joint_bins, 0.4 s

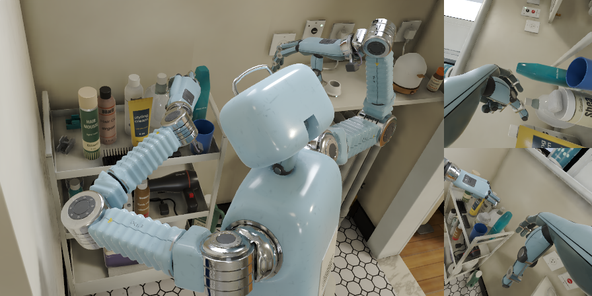R joints -23 64 115 130 -71 115 -158, 214 -427 1060, 0 1 -100, 99 -14 0, 108, tips 16 23 126, 25 155 127, 7 155 127, -11 156 122, -28 156 103. L joints 84 21 -61 112 18 -53 18, 499 -282 943, 67 -20 -71, -7 94 -33, 52, tips 16 -55 128, 25 -123 128, 6 -123 127, -9 -63 72, -20 -61 63. Torso joints 241. Camera 2 623 1749, 25 -68 -69, -88 -46 14

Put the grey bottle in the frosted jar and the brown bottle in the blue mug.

128 128 128 128 128 128 128 255 128 128 128 128 128 128 128 128 128 128 128 128 128 128 128 76 153 104 176 61 136 116 122 128 128 128 128 128 128 128 128 128 128 128 128 128 128 128 128
